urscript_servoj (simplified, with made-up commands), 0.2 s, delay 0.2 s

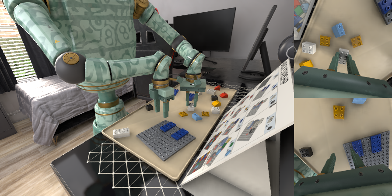R joints 51 -1 -82 78 79 -107 30, 364 68 57, -1 0 -100, 98 -17 -1, 47. L joints 35 41 -56 98 79 -101 17, 405 238 43, 0 0 -100, -87 -49 0, 24. Torso joints 388. Base. Camera 730 -321 372, -69 59 -42, 67 74 -7
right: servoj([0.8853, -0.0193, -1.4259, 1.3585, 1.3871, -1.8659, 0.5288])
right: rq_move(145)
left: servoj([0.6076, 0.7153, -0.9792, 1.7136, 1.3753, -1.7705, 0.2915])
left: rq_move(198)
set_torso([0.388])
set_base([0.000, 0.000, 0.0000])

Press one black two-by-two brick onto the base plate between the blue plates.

right: servoj([0.8006, -0.0756, -1.5338, 1.5288, 1.3764, -1.9880, 0.9380])
left: servoj([0.7178, 0.6391, -1.0122, 1.7156, 1.4713, -1.9050, 0.3053])
left: rq_move(252)
set_base([0.000, 0.000, 0.0006])
